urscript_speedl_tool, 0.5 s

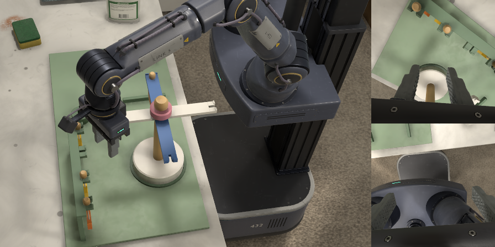R 65 885 1269, 0 100 0, -18 0 98, 110. L -105 980 706, 0 100 1, -66 0 75, 39. Camera 1216, 5 78 62, 100 -7 0

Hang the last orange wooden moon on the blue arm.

speedl(in_tool([0.000, -0.001, 0.000, 0.00, 0.00, 0.00]), a=5) # right
rq_move(0) # right
speedl(in_tool([0.152, -0.067, 0.098, 0.00, -0.01, -0.02]), a=5) # left
rq_move(166) # left
